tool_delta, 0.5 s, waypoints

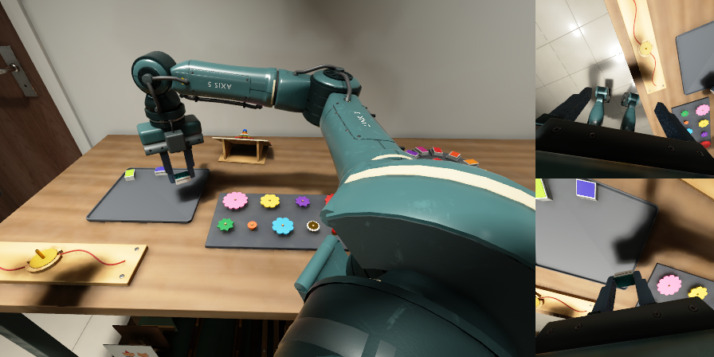R -191 312 432, -1 100 -1, 87 2 49, 31. L -352 171 164, 0 100 0, 59 0 81, 110. Base. Head -54 37. Camera 396, 0 60 80, 100 0 0

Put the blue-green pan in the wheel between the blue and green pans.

R418687499499500492496 L500500500500500500500 B500500500
